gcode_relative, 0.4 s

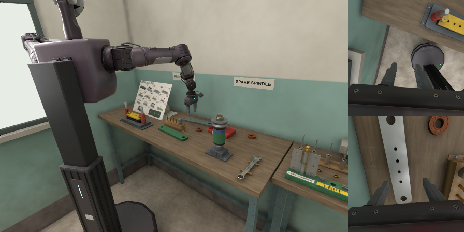R 535 -441 83, -1 1 -100, -90 43 1, 73. L 441 271 316, 0 0 -100, -27 -96 0, 38. Base. Camera -684 -657 561, 89 26 -37, 25 -97 -8

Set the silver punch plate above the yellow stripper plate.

T1 G91 G1 X8.0 Y-25.9 Z-38.2 A0.0 B-0.2 C1.3 S73.0
T2 G91 G1 X0.0 Y-0.4 Z0.1
